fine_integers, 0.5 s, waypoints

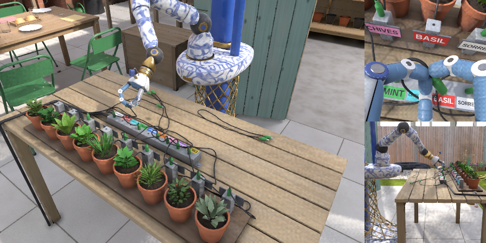R 649 38 133, 80 5 -60, -17 -94 -30, 1, tips 0 -3 132, 11 7 132, -8 5 133. Base. Camera 1262 795 736, -64 -49 -58, -60 80 -1
64877,3783,13347,-26080,4256,-12854,80,0,-331,13216,1076,707,13198,-764,478,13266,0,0,0

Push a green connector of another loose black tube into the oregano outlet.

68029,4673,10169,-20238,10943,-11713,4,0,119,12936,391,218,12704,-57,62,12758,2,-3,0
